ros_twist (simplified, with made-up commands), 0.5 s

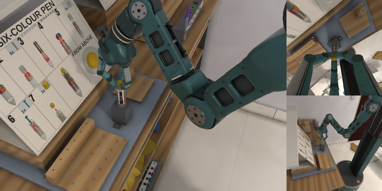R 485 -86 178, 1 0 -100, -87 -49 0, 15, tips 0 -16 152, 14 8 152, -13 8 152. Base. Camera 146 419 760, 32 -61 -73, -89 -46 0

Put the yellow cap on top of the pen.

twist: {linear: {x: 0.000, y: 0.000, z: 0.032}, angular: {x: 0.00, y: 0.00, z: 0.00}}
gripper: {position: 0.021}
thumb: {thumb_x: 0.000, thumb_y: -0.004, thumb_z: 0.002}
index: {index_x: 0.006, index_y: 0.003, index_z: 0.003}
middle: {middle_x: -0.006, middle_y: 0.003, middle_z: 0.003}
cmd_vel: {linear: {x: 0.000, y: 0.000}, angular: {z: 0.000}}
